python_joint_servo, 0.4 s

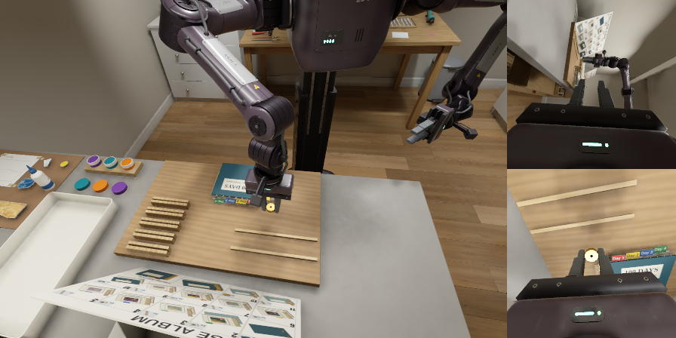R joints 105 41 -125 91 -64 10 -24, 518 -251 85, 1 0 -100, -28 -96 0, 24. L joints 27 88 -96 117 39 43 -38, 336 196 132, 48 -88 0, 0 0 100, 24. Torso joints 794. Base. Camera 908 -265 663, -68 -3 -73, 4 100 -8
right.servo_j([1.837, 0.717, -2.188, 1.597, -1.120, 0.180, -0.428])
right.gripper.move(0.024)
left.servo_j([0.465, 1.543, -1.681, 2.043, 0.681, 0.759, -0.668])
left.gripper.move(0.024)
torso.move(0.794)
base.move(0.000, 0.000, 0.000)

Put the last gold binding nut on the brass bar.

right.servo_j([1.901, 0.946, -2.210, 1.896, -1.164, 0.067, -1.232])
right.gripper.move(0.000)
left.servo_j([0.466, 1.546, -1.680, 2.046, 0.679, 0.757, -0.667])
torso.move(0.793)
